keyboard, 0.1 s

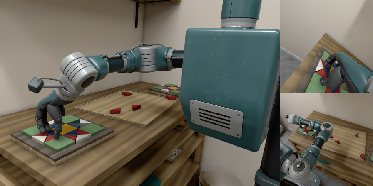R -247 279 565, -4 100 1, -81 -4 58, 39, tips 15 20 124, 24 74 125, 6 74 125, -10 40 66, -21 39 59. Base. Camera 330, 1 26 97, 100 -5 0

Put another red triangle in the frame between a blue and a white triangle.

> d1 r10 w2 x3 thumb 0 -2 0 index 1 0 0 ring 0 -1 2
